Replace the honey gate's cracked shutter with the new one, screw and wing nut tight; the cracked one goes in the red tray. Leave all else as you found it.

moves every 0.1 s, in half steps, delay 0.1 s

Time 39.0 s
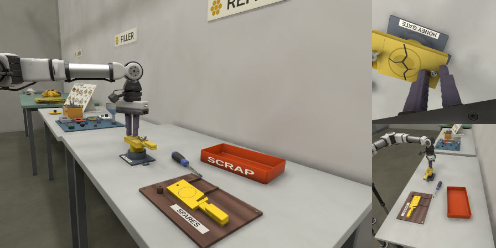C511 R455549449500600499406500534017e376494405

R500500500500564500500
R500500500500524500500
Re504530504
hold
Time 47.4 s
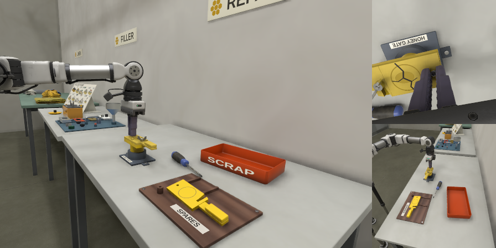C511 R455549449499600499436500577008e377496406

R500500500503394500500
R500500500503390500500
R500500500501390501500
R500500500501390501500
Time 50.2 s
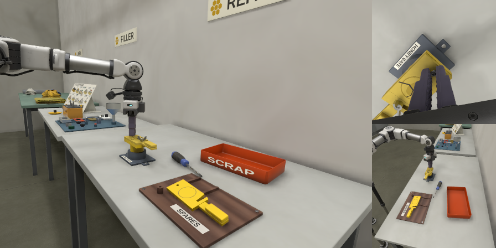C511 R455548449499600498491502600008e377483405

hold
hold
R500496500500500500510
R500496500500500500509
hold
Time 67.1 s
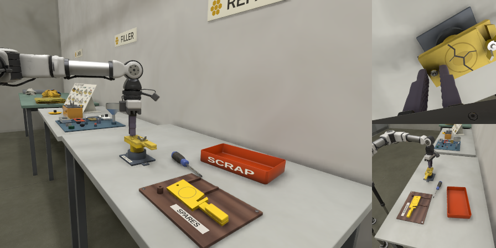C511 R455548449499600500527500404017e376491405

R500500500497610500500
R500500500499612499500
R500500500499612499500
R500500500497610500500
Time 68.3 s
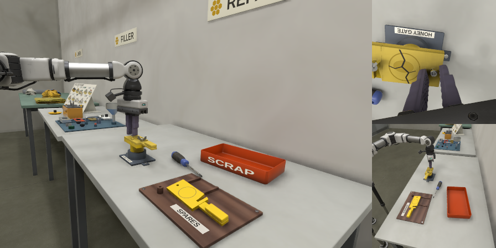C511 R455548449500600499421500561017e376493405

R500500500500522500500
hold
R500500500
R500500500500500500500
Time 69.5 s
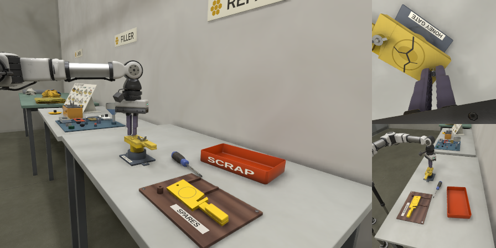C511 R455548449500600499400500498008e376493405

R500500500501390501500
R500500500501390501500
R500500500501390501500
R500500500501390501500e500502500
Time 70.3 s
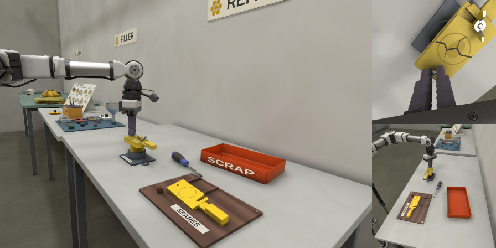C511 R455548449499600499502499400008e377491405

R501500501504390501500
R501500501504390501500
R501500501503390500500
R501500501503390500500
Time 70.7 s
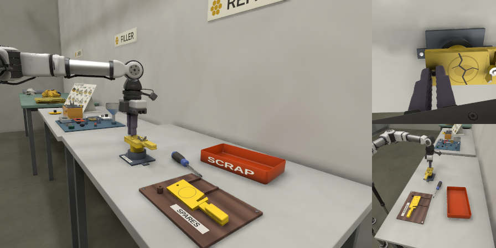C511 R455548449499600499575500434008e377489405

R500500503503388500500e499496499
R500500503501388501500
R500500503501390501500
R500498503503390503500
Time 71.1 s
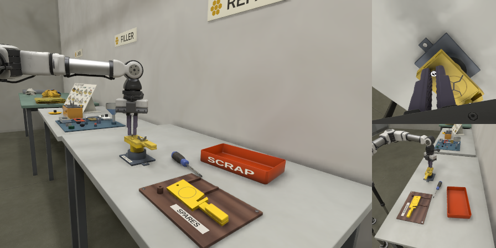C511 R455548448499600499599501511008e377488405

R499498501503390503500
R499498501504390501500e499494499
R499498501503388500500
R500496500501388501500
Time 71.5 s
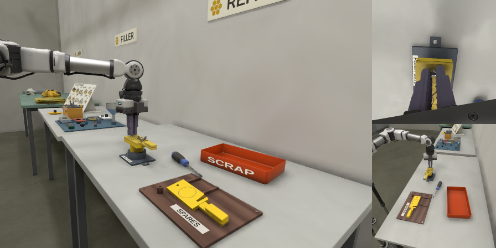C511 R455548449499600499550502587008e377486405

R500496500501398501500
R500496500501436501500
hold
hold
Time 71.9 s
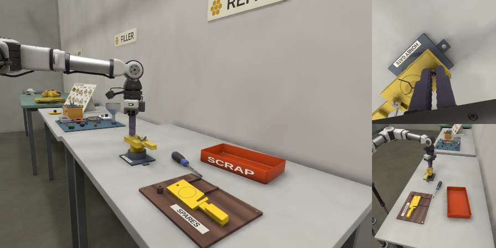C511 R455548449499600498483502599008e377484405

hold
R500496500500500500510
R500496500500500500509
hold
hold
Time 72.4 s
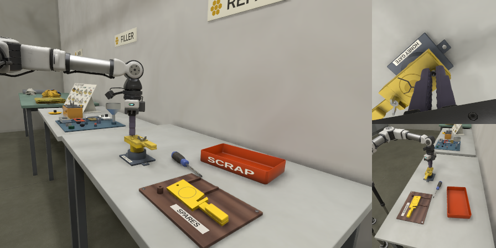C511 R455548449499600498482502598008e377483405

hold
hold
R500502500500524500500
R500500500500568500500
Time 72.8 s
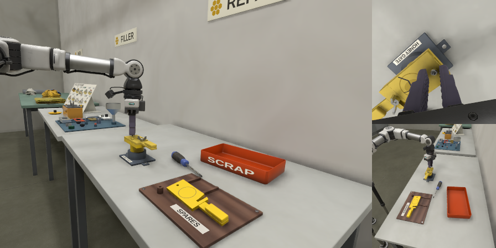C511 R455547449499600498484502599017e377483405

R500500500499600499500
R499500499499610499500
R497500500499610499500
R500500500500610500500
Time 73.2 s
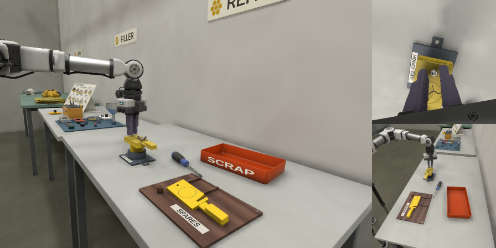C511 R455547449499600499554502584017e377485405

R501502501500610500500e499518501
R501502501497610500500
R500500500497610500500
R500500500499612499500
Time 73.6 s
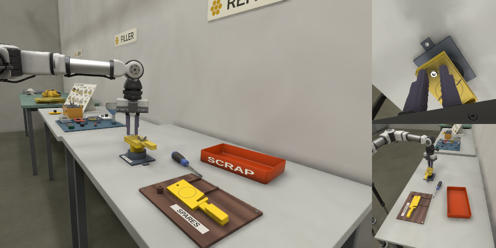C511 R455548449499600499599502517017e377488405

R500500500499612499500
R500500500499610499500
R500500500499610499500
R500500500500610500500
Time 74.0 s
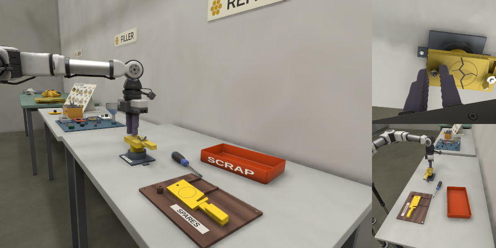C511 R455548449499600499578500438017e377489405

R500500500500610500500
R500502500497610500500
R500502500497610500500e501512501
R500500500499610499500
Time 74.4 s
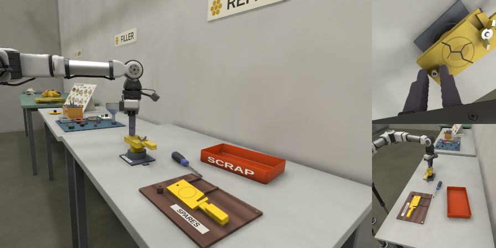C511 R455548449499600500507500400017e376490405

R500500500499610499500
R500500500499610499500
R501500499500612500500
R500500500500612500500
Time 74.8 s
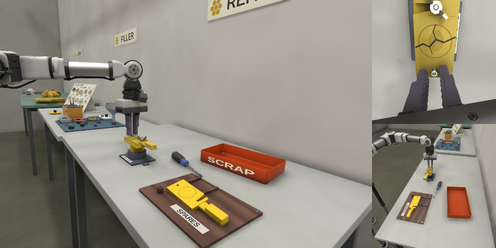C511 R455548449500600499439500421017e376492405

R500500500497610500500
R500500500497610500500
R500500500499610499500
R500500500500610500500
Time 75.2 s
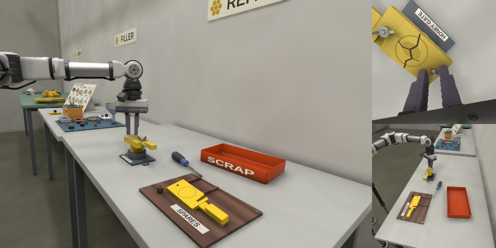C511 R455548449500600499400500503017e376493405

R500500500500610500500
R500502500497610500500
R500502500497586500483
R500500500500542500500
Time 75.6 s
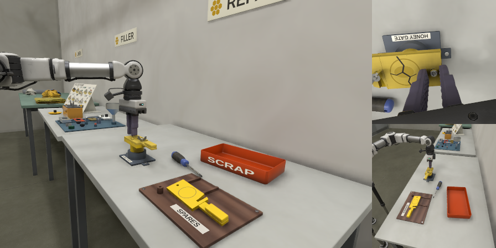C511 R455548449500600498433501574017e376493405

hold
hold
hold
hold
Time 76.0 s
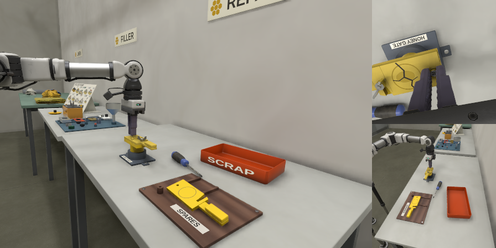C511 R455548449500600499441501581008e376493405

R500500500500476500500e501506501
R500500500501432501500
R500500500501400501500
R500500500501390501500
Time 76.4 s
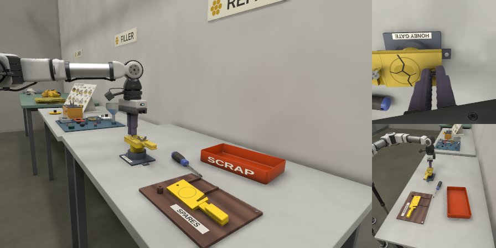C511 R455548449500600499424501565008e376494405

R500500500501390501500
R500500500501390501500
R500500500501390501500e500498500
R500500500501390501500
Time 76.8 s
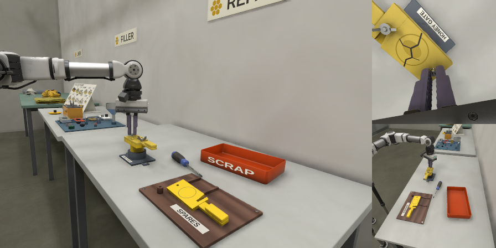C511 R455548449500600499403500477008e376493405

R500500500501390501500
R500500500501388501500
R500500500503388503500e500500500
R501500501503390503500
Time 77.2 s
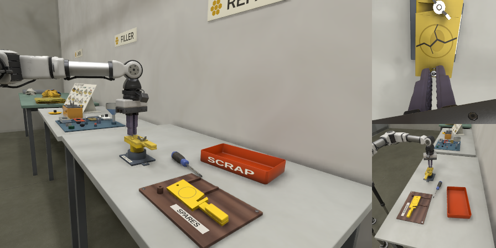C511 R455548449500600499452499412008e376492405

R501500501503390500500
R501500501503390500500
R500500500503390500500
R500500500503390500500
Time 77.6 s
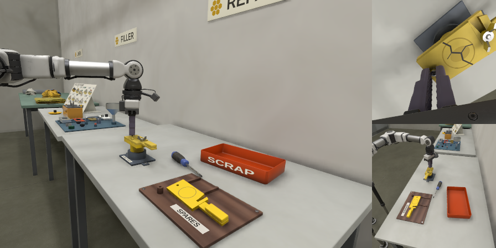C511 R455548449499600499532500405008e376491405

R500500500503390500500
R500500500501390501500
R501500501501388501500
R501500501503388500500
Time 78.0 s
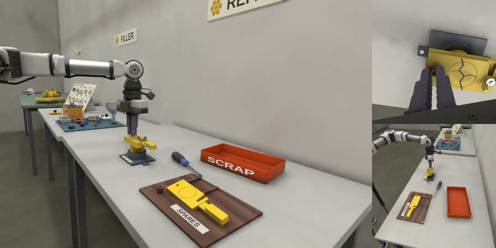C511 R455548449499600500587501451008e376489405

R500500500503390500500
R499500501501390499500e499496499
R499498501500390500500
R500498500501390501500
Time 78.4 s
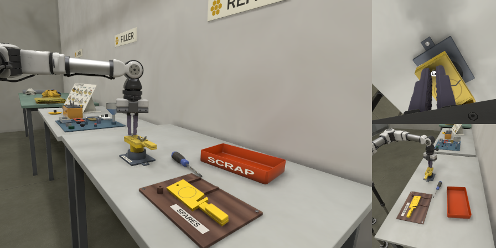C511 R455548449499600499591501541008e377487405

R500498500503390503500e503490500
R500500500501390501500
R500498500503390500500
R500498500503388500500
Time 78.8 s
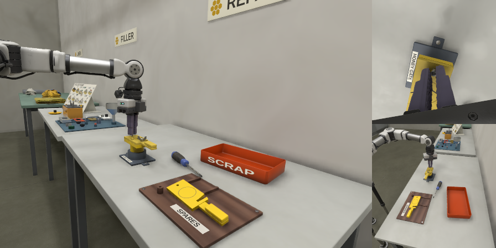C511 R455547449499600499531502595008e377485405

R500498500500414500500
R500500500500460500500
R500500500500490500500
R500500500
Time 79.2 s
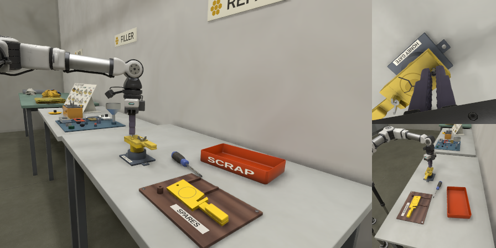C511 R455547449499600499482501598008e377483404

hold
R500490500
R500474500
R505462488500506500500
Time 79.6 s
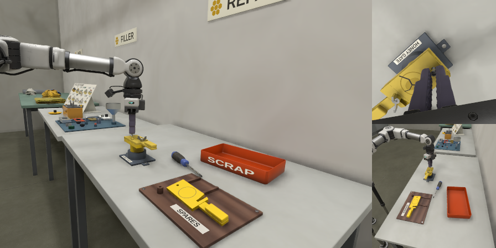C511 R455546449499600499482501598008e377482404

R517460467500518500500e501488499
R528468445500528500500
R533480433500534500500
R536490427497536500500
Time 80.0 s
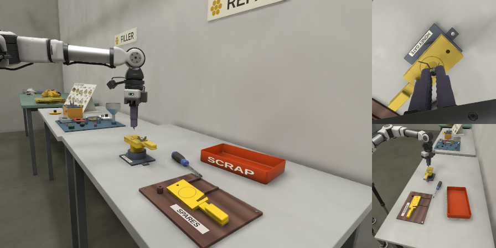C511 R459538440499600499497501600008e377479404

R538494424497536500500
R540498423500534500500
R540500423500534500500
R538500424499536499500
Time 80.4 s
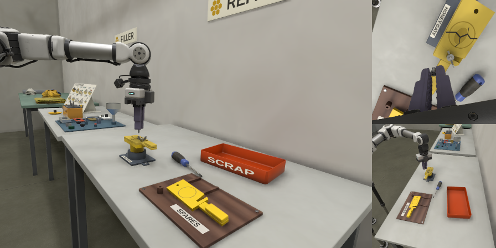C511 R467537423499600499524501597008e379478404

R538500424499536499500
R540502423497534500500e532504515
R540502423497536500500e536504516
R538502424500536500500e539504516
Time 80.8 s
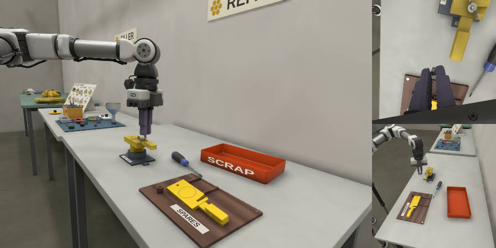C511 R476537406499600499549502587008e385477407

R537504426500534500500
R536512427499534499500
R536520430499536499500
R533532436500536500500
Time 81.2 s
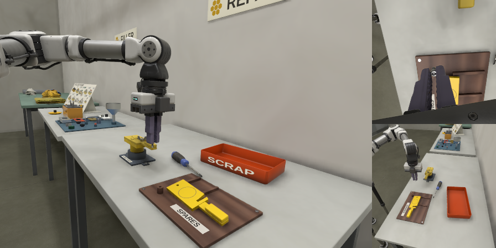C511 R483538392499600499568501573008e395478410

R528542445500532500500
R522542455499526499500
R515534468499520499500
R508520483500512500500
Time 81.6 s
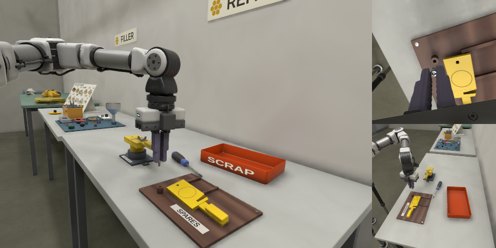C511 R489547379499600499585501553008e405481413

R504508493500506500500
R501502499
hold
hold
hold
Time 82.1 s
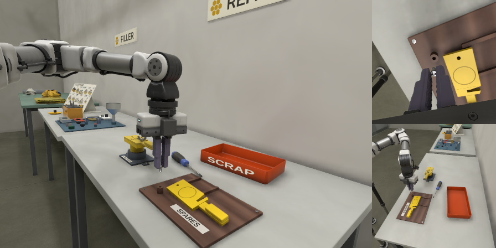C511 R490549377499600499587501550008e408483414

R500502500500516500500
R500506500500534500500e500516503
R500512500500558500500
R500514500500578500500
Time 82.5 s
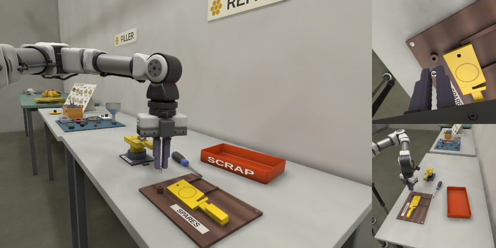C511 R490550377499600499594501533008e408484414

R499516499499590499500
R500518500499594499500
R500518500500592500500
R500516500500584500500
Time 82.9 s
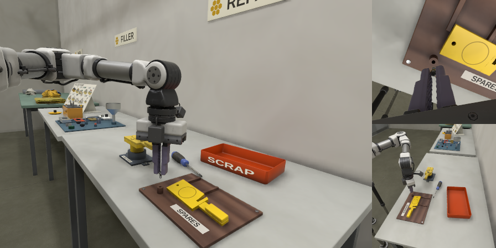C511 R490553377500600499597500475008e408488415

R499510499500566500500e499518501
R499506499500544500500e496514502
R500504500500524500500
hold
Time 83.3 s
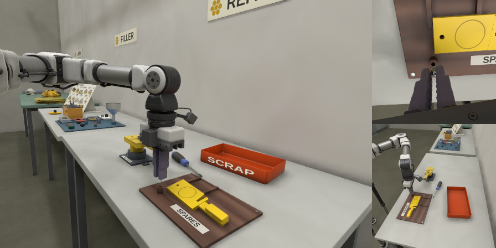C511 R490556377500600500571500430008e408491415

hold
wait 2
R500508503
R500518503
R499520501
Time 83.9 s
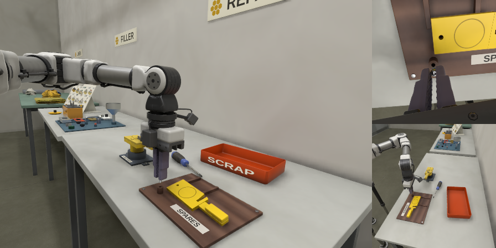C511 R490556377499600500570500429008e408491415

R500516500499500501500
R500514500
R500514500
R500514500
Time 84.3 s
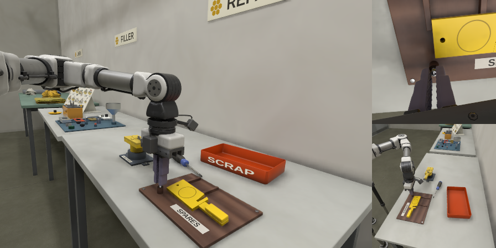C511 R490560377499600499570500429008e408493415

R500512500
R500508500
hold
hold
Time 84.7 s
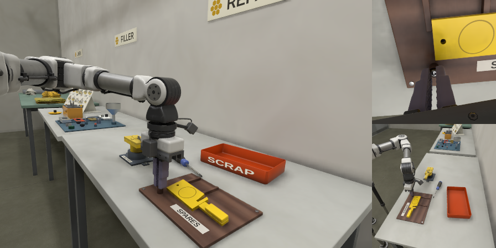C511 R490562377499600499570500429008e408494415

R500506500500500500512
hold
hold
hold
hold
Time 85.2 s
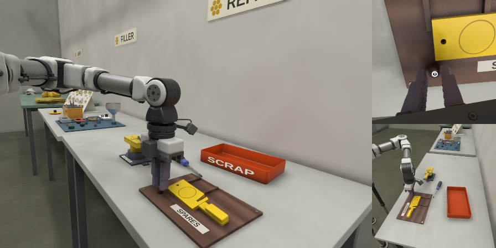C511 R490563377499600499570500429020e408495415

hold
hold
R500484500
R500464500501500499540
R499442507505502494540
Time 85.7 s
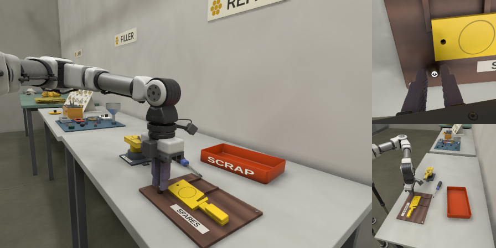C511 R490562377499600499570500429020e408494415

R497426516509504487540
R494412524513504482540
R492410536516504479540
R483426558519504479537
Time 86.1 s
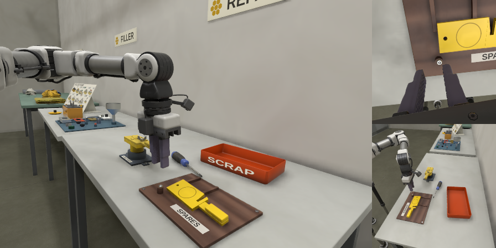C511 R489546380508599506569499427033e401486413

R475448579520506478500e406504473
R468470592520506478500e400528467
R467488597519504479500e402538463
R466498598517504481500e411542458
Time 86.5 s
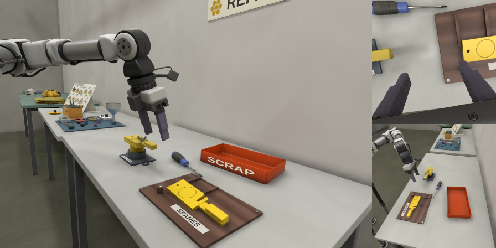C511 R484534396525595519566498424070e382485407

R464500597516504482500e421542456
R465500593518504483500
R468502587518504483500
R477504565512502487500
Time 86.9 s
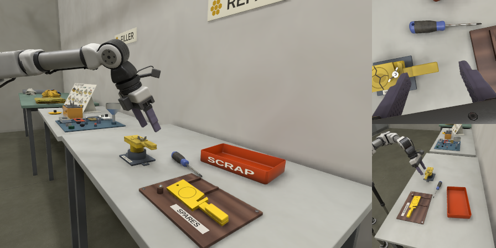C511 R478533415537588528563498423070e365494398

R484504542508500491500
R493502520
R499500507
R500500503
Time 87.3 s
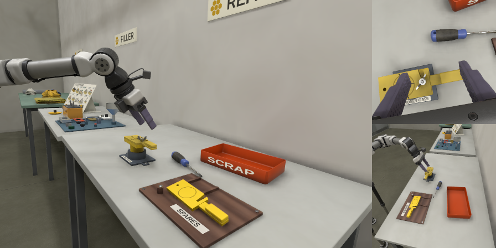C511 R474534428546582535562499421070e358500393

hold
hold
hold
R507508490500502500493
R513520482
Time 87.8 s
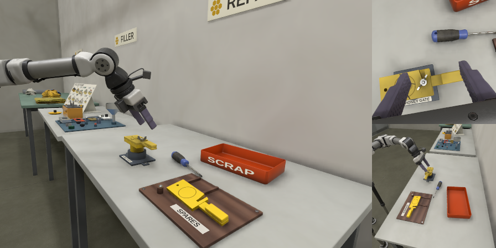C511 R474534428545582535562499422070e359500393

R520532475
R523538472501500499500
R516536479
R508534488
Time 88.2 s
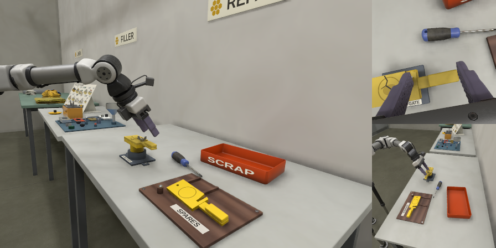C511 R477540423546581535561499421063e361503395

R501530496
R500524500
R500512500
R500504500
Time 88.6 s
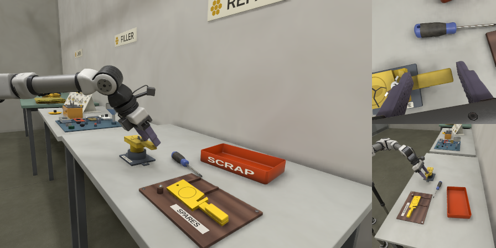C511 R478546421546581535561499421063e361507395

hold
R500500500500500500460
R500500500500500500460
R500500500500500500460
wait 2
